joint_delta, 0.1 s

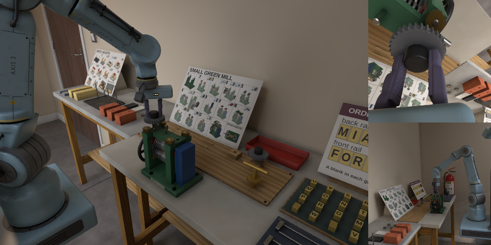R joints 47 9 38 120 -23 62 -74, 425 -81 1071, 1 1 -100, -78 62 0, 29. Torso joints 518. Base. Camera 0 -670 1369, 64 64 -42, 71 -71 -1

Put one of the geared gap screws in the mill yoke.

R458502461491506507741471 B500500500
